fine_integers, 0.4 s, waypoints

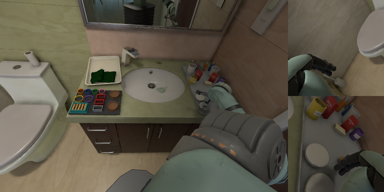R 120 -670 44, 0 0 -100, 9 -100 0, 68, tips 13 -1 104, 18 80 105, 3 80 105. L 399 327 138, 0 0 -100, -87 -50 0, 81, tips 13 10 103, 18 -89 104, 3 -90 105. Base. Head -46 45. Camera 95 -60 600, 42 -51 -75, -72 -69 7
12037,-67009,4386,31380,1479,46,6829,1282,-100,10435,1762,7982,10536,308,7996,10524,39889,32713,13773,-27168,15730,21,8060,1270,1031,10332,1783,-8902,10426,340,-8951,10525,0,0,0,-8062,7837

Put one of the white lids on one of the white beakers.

12260,-66892,2948,31374,1477,43,6813,1286,-110,10434,1733,8034,10526,314,7941,10521,39855,32729,13782,-27181,15736,14,8060,1270,1031,10332,1783,-8902,10426,340,-8951,10525,-5,-3,1,-8060,7837
